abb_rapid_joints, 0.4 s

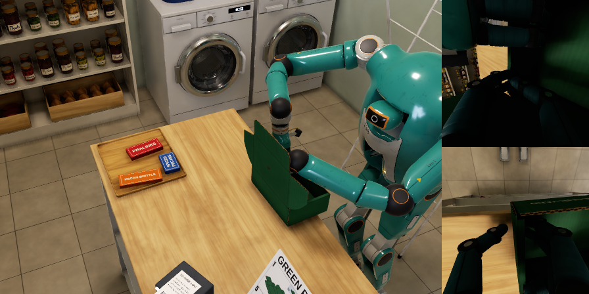R joints 68 49 -56 103 79 -88 -27, 445 -119 886, 0 14 -99, -2 99 14, 25, tips 0 -21 145, 12 21 147, -12 21 147. L joints 70 28 -49 77 90 -61 -39, 521 -94 934, 2 -73 -68, -2 68 -73, 0, tips 0 1 143, 12 -12 148, -12 -13 149. Torso joints 479. Base. Camera 1157 926 2044, -32 -69 -65, -91 41 0
T_ROB_R: MoveAbsJ [68.3,48.8,-56.2,103.4,78.9,-88.3,-26.9], vmax, fine, tool0;
T_ROB_R: g_MoveTo 25.0;
T_ROB_R: Set_thumb [0.0,-21.3,145.0];
T_ROB_R: Set_index [11.5,20.8,146.7];
T_ROB_R: Set_middle [-11.5,20.7,146.7];
T_ROB_L: MoveAbsJ [70.0,27.5,-49.2,77.3,90.1,-61.2,-39.2], vmax, fine, tool0;
T_ROB_L: g_MoveTo 0.0;
T_ROB_L: Set_thumb [0.0,0.5,143.3];
T_ROB_L: Set_index [11.5,-12.5,147.8];
T_ROB_L: Set_middle [-11.5,-13.0,148.8];
Set_torso [478.5];
Set_base [0.0,0.0,0.0];

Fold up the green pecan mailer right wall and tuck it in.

T_ROB_R: MoveAbsJ [68.5,49.0,-56.0,103.7,78.9,-88.5,-26.7], vmax, fine, tool0;
T_ROB_R: g_MoveTo 12.1;
T_ROB_R: Set_thumb [0.0,-14.2,145.6];
T_ROB_R: Set_index [11.5,13.6,146.7];
T_ROB_R: Set_middle [-11.5,13.5,146.7];
T_ROB_L: MoveAbsJ [73.1,28.3,-50.4,78.1,90.9,-62.6,-36.2], vmax, fine, tool0;
T_ROB_L: Set_thumb [0.0,1.7,143.4];
T_ROB_L: Set_index [11.5,-3.9,145.1];
T_ROB_L: Set_middle [-11.5,-1.0,145.0];
Set_base [0.1,0.0,0.0];
